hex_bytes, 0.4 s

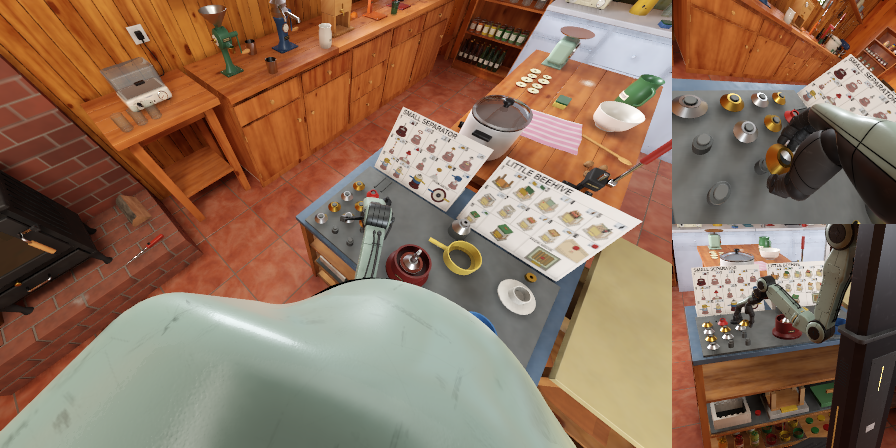R 122 756 475, 0 100 1, 19 -1 98, 51, tips 20 21 149, 31 91 150, 8 91 150, -13 48 73. Base. Camera 852, 0 85 52, 100 0 0

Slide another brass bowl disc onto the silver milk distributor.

57F63249E80A8119A0AF08008008008008008008008008008008187C6800800800
